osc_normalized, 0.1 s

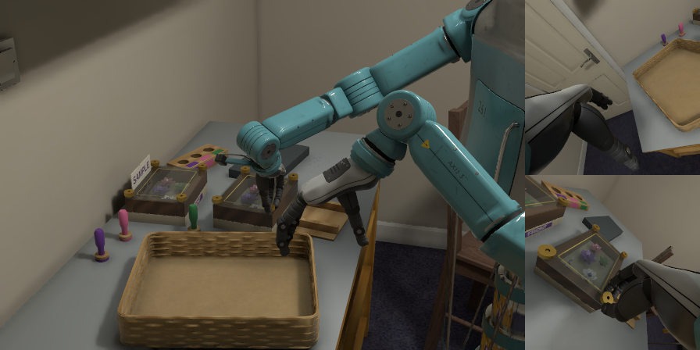R 501 -261 863, 0 0 -100, -48 -88 0, 16, tips 13 31 124, 24 64 125, 6 62 125. L 479 233 1056, 0 0 -100, -100 0 0, 96, tips 15 12 123, 21 -106 124, 4 -106 125. Base. Camera 652 1047 1547, -9 -90 -42, -99 10 -1

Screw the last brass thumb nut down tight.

[0.000, -0.001, 0.003, -0.003, -0.004, 0.223, 0.63, 0.000, -0.009, 0.001, -0.001, 0.011, 0.000, 0.000, 0.010, 0.000, 0.000, 0.000, 0.000, 0.000, 0.000, 0.000, -1.00, 0.000, 0.000, 0.000, 0.000, 0.000, 0.000, 0.000, 0.000, 0.000, 0.000, 0.000, 0.000]
